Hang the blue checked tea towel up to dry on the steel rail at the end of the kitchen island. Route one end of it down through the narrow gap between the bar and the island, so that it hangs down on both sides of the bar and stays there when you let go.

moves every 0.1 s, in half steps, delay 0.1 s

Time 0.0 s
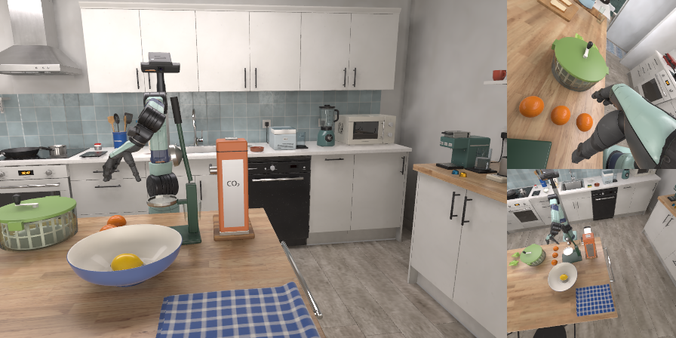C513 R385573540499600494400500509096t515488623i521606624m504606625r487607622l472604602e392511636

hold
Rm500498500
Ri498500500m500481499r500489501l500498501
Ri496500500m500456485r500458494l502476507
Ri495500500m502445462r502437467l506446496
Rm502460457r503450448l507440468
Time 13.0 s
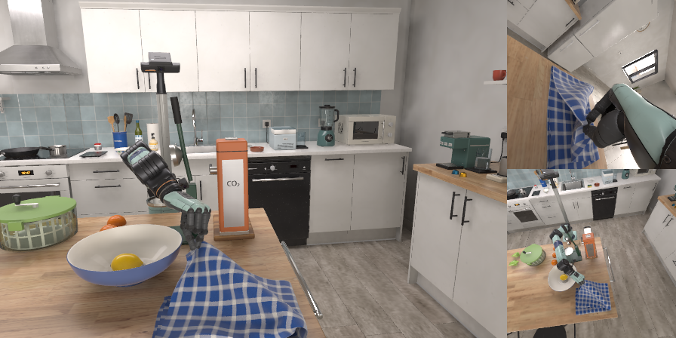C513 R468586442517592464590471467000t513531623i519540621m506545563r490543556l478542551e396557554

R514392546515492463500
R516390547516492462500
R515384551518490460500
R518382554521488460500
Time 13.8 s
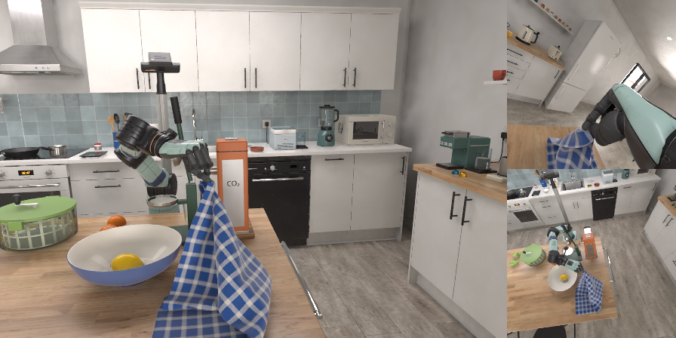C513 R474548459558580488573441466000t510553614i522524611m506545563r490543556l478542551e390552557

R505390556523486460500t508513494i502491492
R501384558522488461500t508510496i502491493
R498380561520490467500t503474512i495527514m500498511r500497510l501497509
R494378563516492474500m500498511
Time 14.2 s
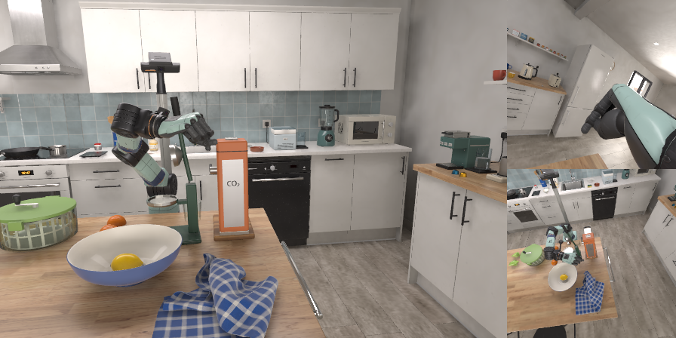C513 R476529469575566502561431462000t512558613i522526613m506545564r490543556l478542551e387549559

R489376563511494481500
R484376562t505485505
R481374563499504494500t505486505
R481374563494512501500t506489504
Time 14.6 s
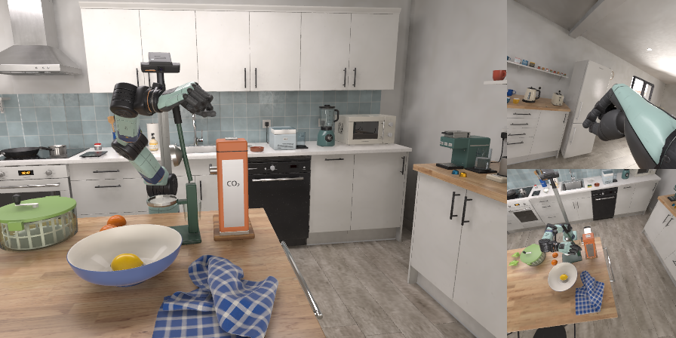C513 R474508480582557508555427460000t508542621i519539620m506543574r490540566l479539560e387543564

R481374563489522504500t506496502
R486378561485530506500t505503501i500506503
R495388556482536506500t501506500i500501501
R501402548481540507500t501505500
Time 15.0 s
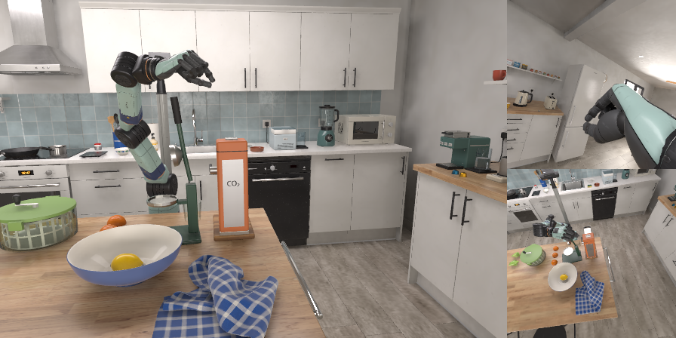C513 R471487490581559494551425458000t514537624i518551626m506543574r490540566l479539560e386531577

R516418540479542506500t501505499i500498499
R528430532479542506500t502519493i503481492m500500498r500501499l500500498
R547444521481540505500t503524489i505475488m500500497r500500497l501500497
R561456514479540503500t502514495i503485494m500500497
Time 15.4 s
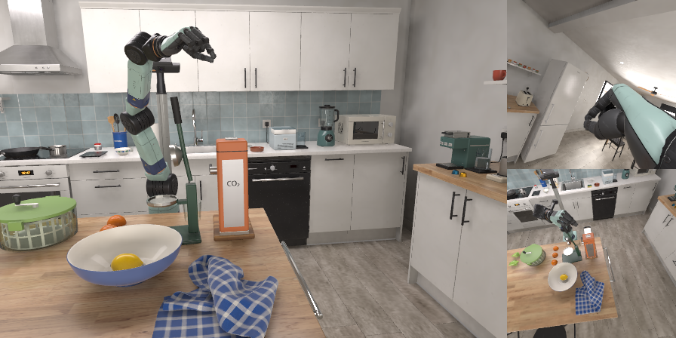C513 R474474495574560469544422455000t513541624i517550625m506543573r490540565l479539559e389522590

R573470506479538503500t502504498i502495498m500500497r500500497l501501497
R578480500476538504500t502501499i502497499m500500497r500500497
R580490494479536503500i502498499m500500497l500500498
R579496493479534503500m500500497r500501498l500501498
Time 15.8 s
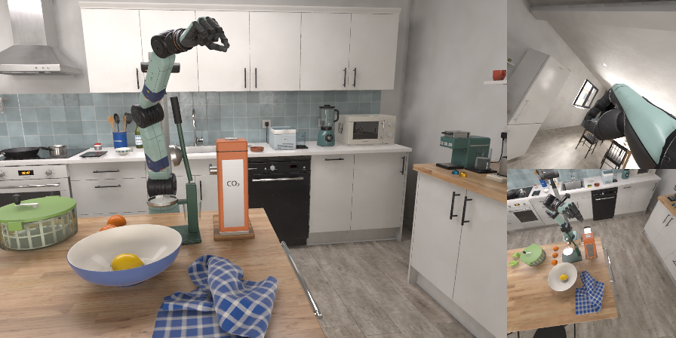C513 R485469495564556447536418456000t514540624i518550625m506543569r490540561l479540555e399519597

R570498494483528502500l500501499
R555500496484522500500i500497499
R535500498490514499500m500500501
Rl500500501
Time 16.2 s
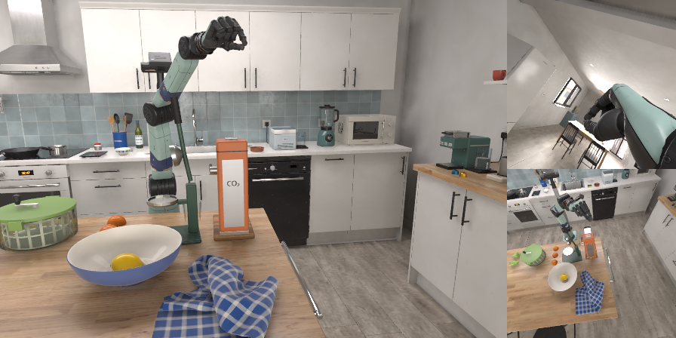C513 R496468494554551433530414459000t514540624i519551625m506543567r490541560l479541554e408519600

hold
Rr500500501
hold
hold
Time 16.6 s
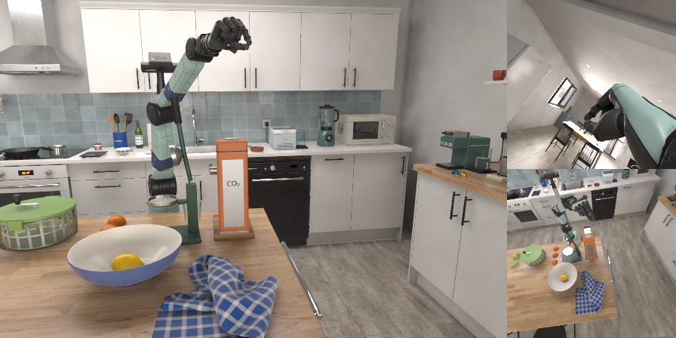C513 R497468494553550431529413459000t514540624i519551625m506544568r490541561l478541555e409519600

R483502496503498503500t500499500i500501500
R465502492506494502500t500484502i499517503m500500503r500500502l500500501
R436504486512486505500t500467501i498536502m500500505r500499504l500500502
R417508480516480506500t500465500i497538500m500500505r500499505
R395520472520476507500t501476499r500500502l500500502e433516452
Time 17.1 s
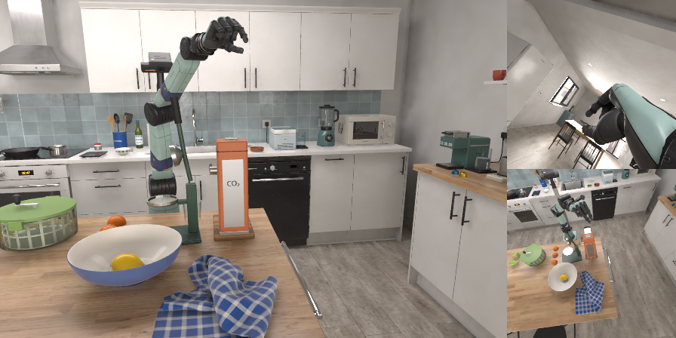C513 R491469492555554436532416457027t514518626i517576628m506543572r490540564l478540556e403519597

R386532465522472508500i499510498r500500502e432524441
R387554455525470508500m500500501
R399572449526468509500t501500500i499500499r500500501
R420592446526470509500t500501500l501499501
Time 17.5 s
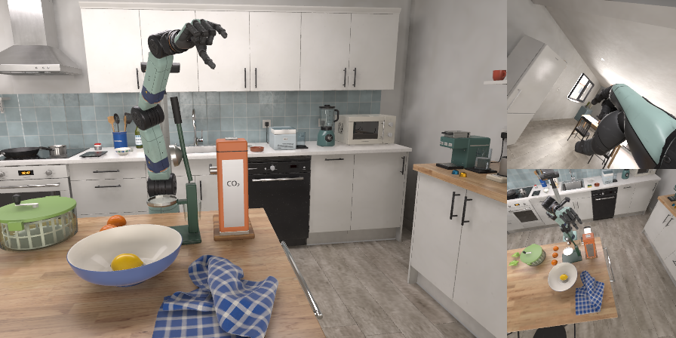C513 R473476487560564452543423452052t515501624i516592626m506543574r490540566l478540558e392524588

R440606444525470508500
R460618445522474508500
R471624447519476508500l500499501
R483628452516478508500
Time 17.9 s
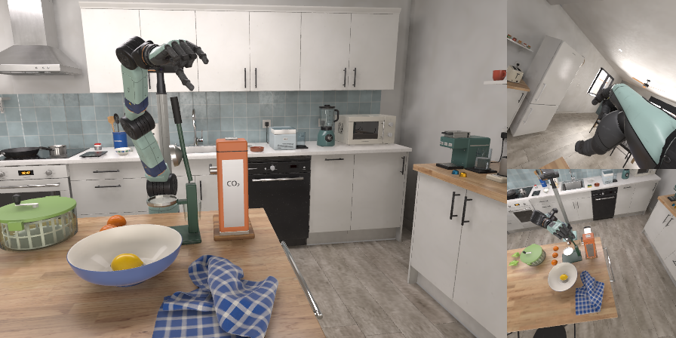C513 R463494478563572472555432450051t515502624i515592625m506543574r490540566l479540559e388532576

R490630455512478507500
R496632461506480508500
R498634467501480508500
R504634477497480510500
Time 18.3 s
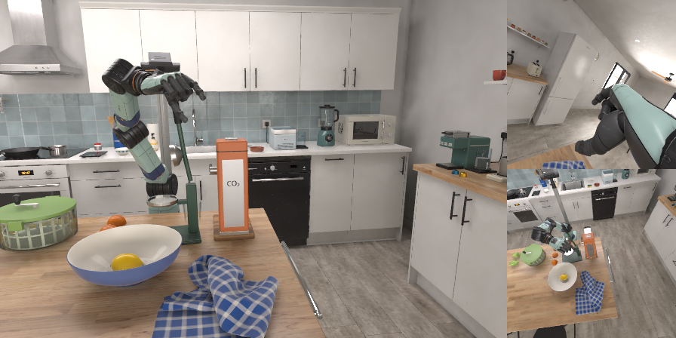C513 R462515471563576484564438454051t515502624i515592625m506543574r490540566l478539560e383538569

R507636482494480513500
R511634491487480518500
R512636495485480521500
R514634502481480526500
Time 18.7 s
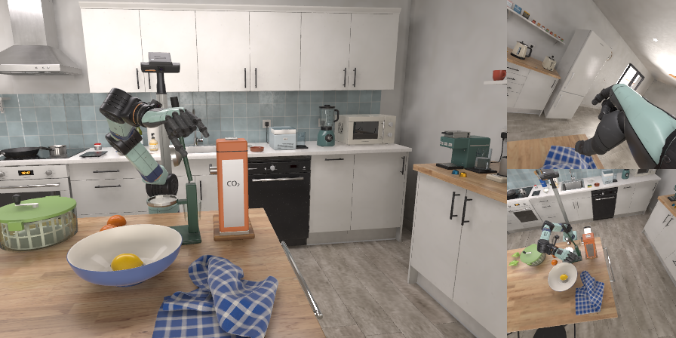C513 R463538468558581487573442464051t515502624i515592625m506543574r490540566l478539560e378542566

R518634507478478529500
R519632511477476530500
R518630513476476529500
R519624511476476529500
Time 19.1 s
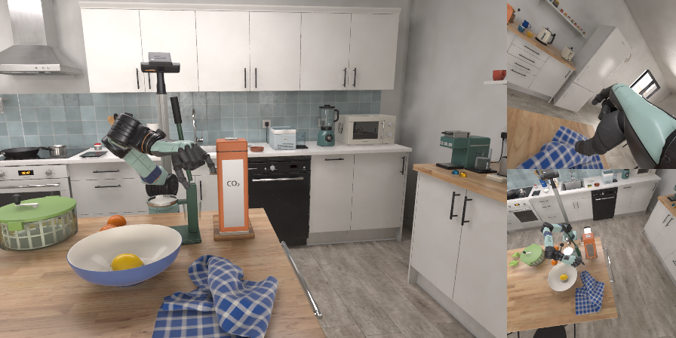C513 R465561469546587483585451481051t515502624i515592625m506543574r490540566l478539560e376545564

R520616514476478529500
R520604514476478529500
R517594511477480528500e505512488
R515584510479482525500
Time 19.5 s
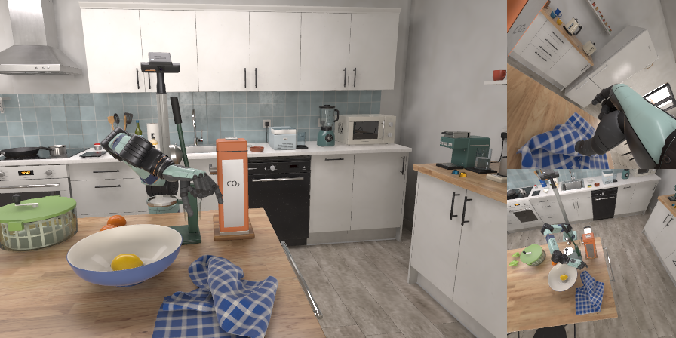C513 R468580471534591476594465499051t515502624i515592625m506543574r490540566l478539560e377547562

R514576509481482523500
R514566509482484521500
R512560507482484521500
R510556506482486521500
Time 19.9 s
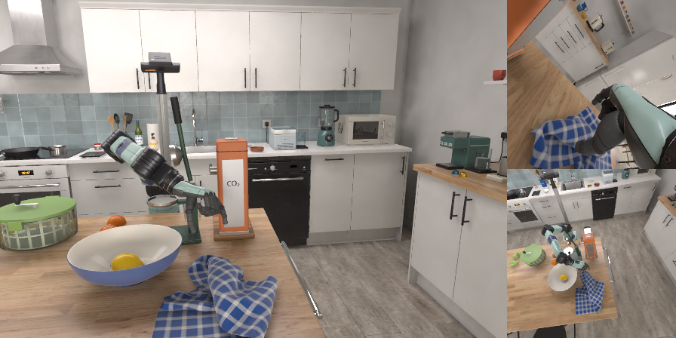C513 R470593472525592468597478512051t515502624i515592625m506543574r490540566l478539560e378548561

R510554506483486520500
R510550506485486518500
R510546506486488517500
R506540505487490515500
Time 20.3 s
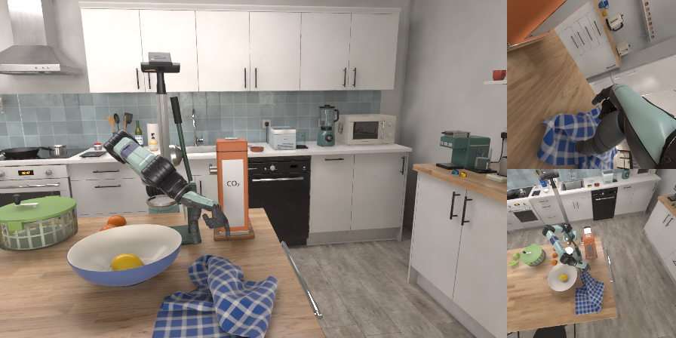C513 R471602473517591461597491522051t515502624i515592625m506543574r490540566l478539560e381548560

R505532504490492512500
R503518503
hold
R502504501
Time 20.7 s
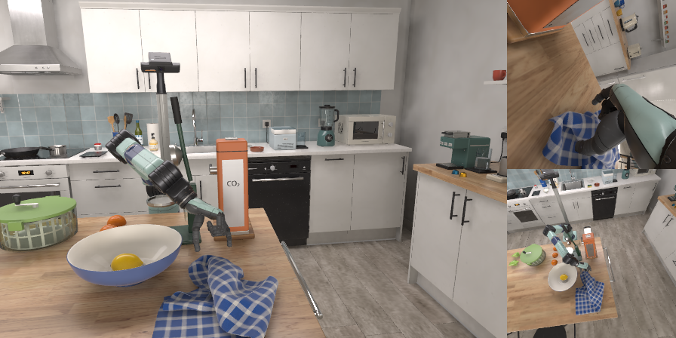C513 R472607473513589457597498526051t515502624i515592625m506543574r490540566l478539560e382548560

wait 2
R500500500
R500502500
R497512497
R495526496
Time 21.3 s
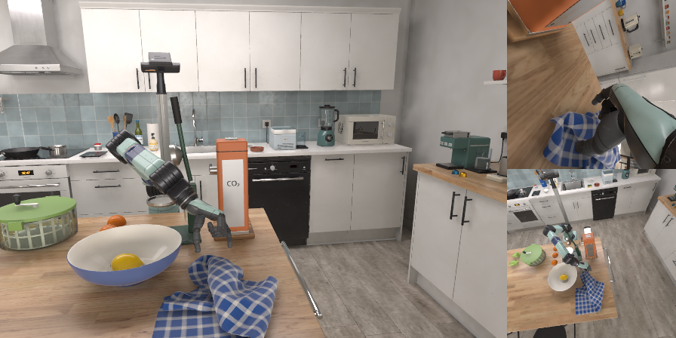C513 R472607473513589457597498526051t515502624i515592625m506543574r490540566l478539560e382549560

R491540495
R491546495499500502500
R491544495
R491540495
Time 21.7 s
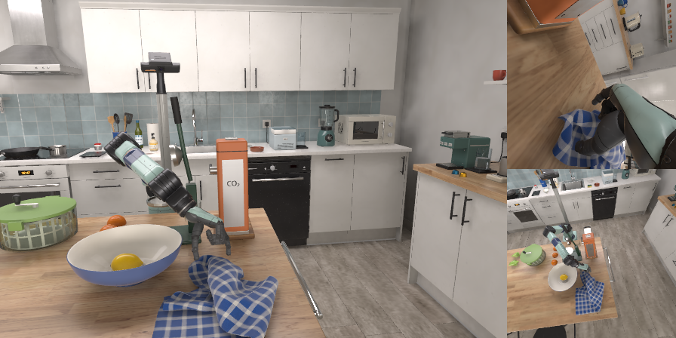C513 R471614472513589457597499526051t515502624i515592625m506543574r490540566l478539560e381551559

R491536495
R493532496
R497522497
R498510499
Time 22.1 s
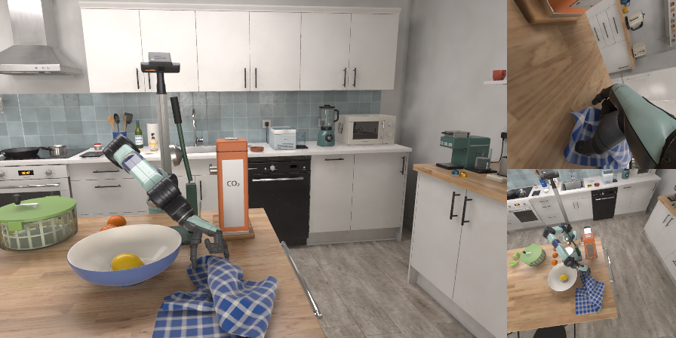C513 R469620472513589457597499526051t515502624i515592625m506543574r490540566l478539560e380553557

hold
hold
Rt500505500i500495500
Rt501505500
Ri501495500
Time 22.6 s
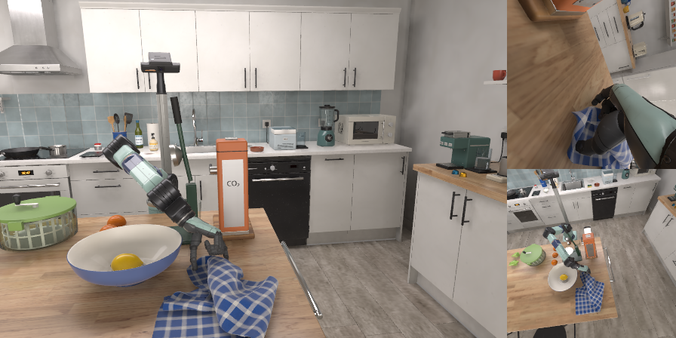C513 R469620472512589456597499526046t514505624i515588625m506543574r490540566l478539560e380553557

Rt501505500i501495500
Ri500495500
Rt501504500i500495500
Rt501504500i500495500
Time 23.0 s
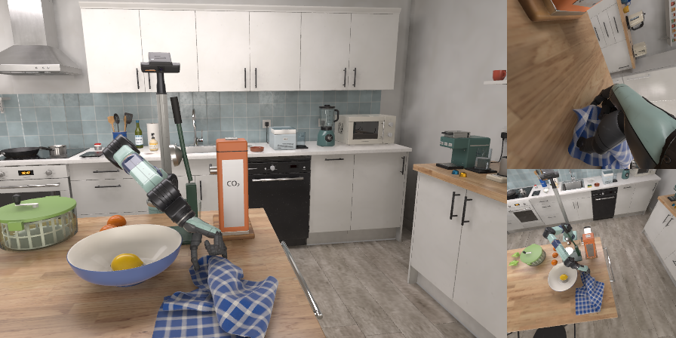C513 R469620472512589456597499526039t515509624i515582625m506543574r490540566l478539560e380553557

Rt501504500i500495500
Rt501504500i500495500
Rt501504500i500495500
Rt501504500i500495500
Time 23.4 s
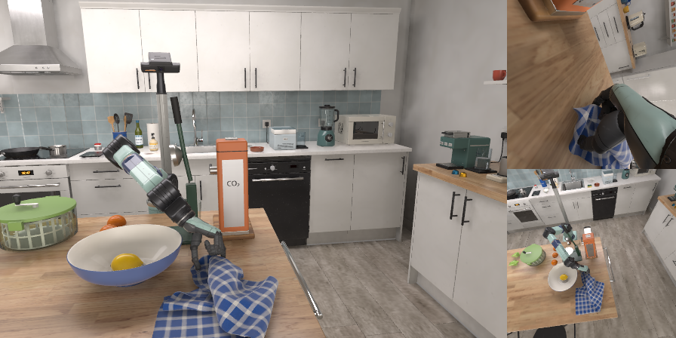C513 R469620472512589456597499526032t515512624i515576625m506543574r490540566l478539560e380553557

Rt501504500i500495500
Rt501505500i500495500
Rt500505500i499495500
Rt500505500i499495500
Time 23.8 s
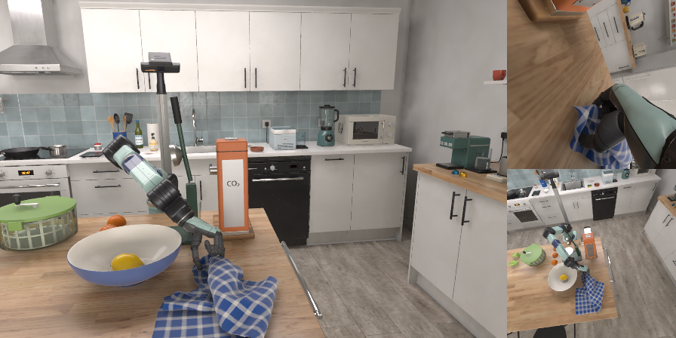C513 R469620472512589456597499526025t515516624i515571625m506543574r490540566l478539560e380553557

Rt500505500i500495500
Rt501505500i501494500
Rt501505500i501494500
Rt500505500i500494500
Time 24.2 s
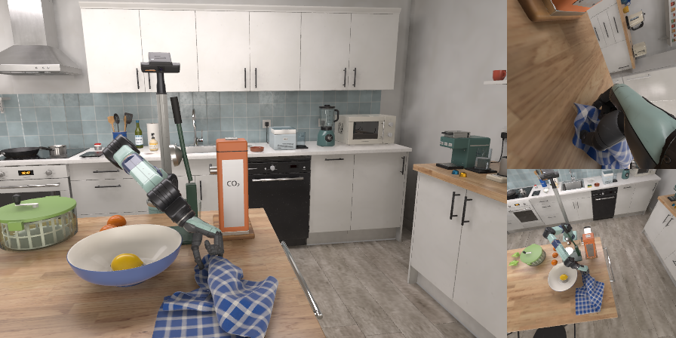C513 R469620472513589456597499526017t515522624i515565626m506543574r490540566l478539560e380553557

Rt500504500i500494500
Rt500505500i500493500
Rt500505500i501493500
Rt500505500i501492499
